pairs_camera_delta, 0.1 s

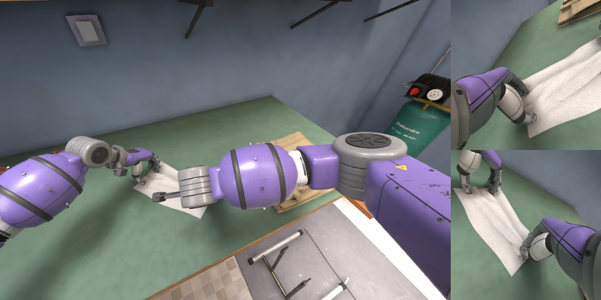R -71 149 542, -1 76 65, -1 -65 76, 0, tips 14 49 121, 21 54 126, 3 54 126, -13 48 122. L -263 86 623, 1 73 68, -43 62 -66, 49, tips 15 -14 124, 21 -77 125, 4 -79 126, -12 -77 121. Base. Head -5 42. Camera 497, 0 -74 -67

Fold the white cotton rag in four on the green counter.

R: position x=+0 y=+0 z=+0 thumb thumb_x=+4 thumb_y=+15 thumb_z=-7 index index_x=-1 index_y=-15 index_z=-7 middle middle_x=+1 middle_y=-9 middle_z=-5 ring ring_x=+0 ring_y=+0 ring_z=+0 | L: position x=-1 y=+5 z=+0 rotation rx=-0.2 ry=+0.0 rz=+0.0 grip=+6 thumb thumb_x=+0 thumb_y=+5 thumb_z=+1 index index_x=+0 index_y=+1 index_z=+0 middle middle_x=-1 middle_y=+0 middle_z=-1 ring ring_x=+0 ring_y=+0 ring_z=+0 | base forward=+0 left=+0 turn_left=+0.0
